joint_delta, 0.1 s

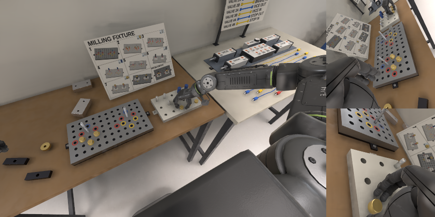R joints 89 74 -120 103 105 -26 -34, 465 -314 36, 0 0 -100, 67 74 0, 29, tips 13 19 104, 20 60 106, 5 60 105, -9 34 55, -18 33 50. L joints 105 87 -104 109 118 -64 -49, 429 337 210, 0 0 -100, -42 91 0, 81, tips 13 10 103, 18 -89 104, 3 -90 105, -11 -90 102, -24 -88 86. Torso joints 768. Base. Camera 120 -34 581, 55 -28 -79, -45 -89 0

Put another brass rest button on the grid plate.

R499499500499500501501495t500503500i500496500m500497500r500500499l499500499 B500500500
